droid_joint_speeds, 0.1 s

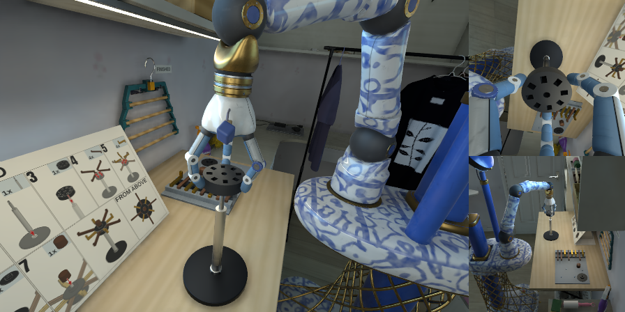R joints -51 21 -5 87 1 72 60, 384 345 1117, 1 -1 -100, 97 -25 1, 73, tips 0 -45 146, 39 22 147, -37 22 146. Torso joints 573. Base. Camera 278 676 1316, 24 -88 -41, -95 -30 9

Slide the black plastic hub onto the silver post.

[0.00, 0.00, 0.00, 0.00, 0.00, 0.00, 0.00, 0.59, 0.000, 0.000, 0.000, 0.000, 0.000, 0.000, 0.000, 0.000, 0.000, 0.000, 0.000, 0.000, 0.00]
